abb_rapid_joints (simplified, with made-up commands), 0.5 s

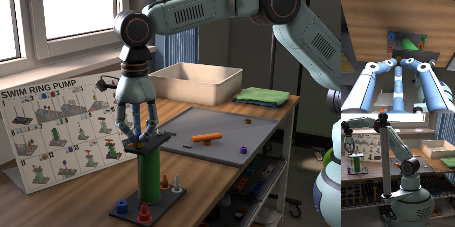R joints -38 32 63 -8 78 163, 469 346 211, -1 -3 -100, -56 -83 2, 9, tips 0 -13 147, 11 8 147, -10 7 146. Torso joints 144. Base. Camera 119 1156 565, 30 -90 -32, -95 -31 0
MoveAbsJ [-37.8,31.6,62.9,-8.3,77.7,163.1], v10, fine, tool0;
g_MoveTo 9.3;
Set_thumb [0.0,-12.6,147.1];
Set_index [10.9,8.0,146.6];
Set_middle [-9.9,6.6,146.5];
Set_torso [143.6];
Set_base [0.0,0.0,0.0];

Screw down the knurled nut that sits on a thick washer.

MoveAbsJ [-38.0,31.4,62.4,-8.4,78.3,125.4], v10, fine, tool0;
g_MoveTo 10.0;
Set_thumb [0.0,-11.8,146.5];
Set_index [11.6,6.9,146.9];
Set_middle [-11.4,6.5,147.1];
